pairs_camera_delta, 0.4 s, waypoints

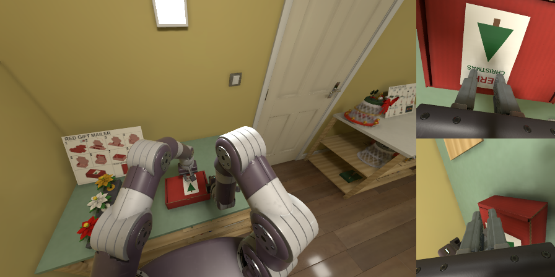R 19 217 722, -18 -1 98, 14 99 4, 12. L -109 221 790, -2 71 70, -97 15 -18, 29. Base. Camera 771, 0 -75 -66

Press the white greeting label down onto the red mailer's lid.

R: position x=+37 y=-32 z=+10 rotation rx=+0.2 ry=+0.4 rz=+0.1 | L: position x=+0 y=+3 z=+4 rotation rx=-6.2 ry=+0.9 rz=-1.7 grip=+1 | base forward=+0 left=+0 turn_left=+0.0
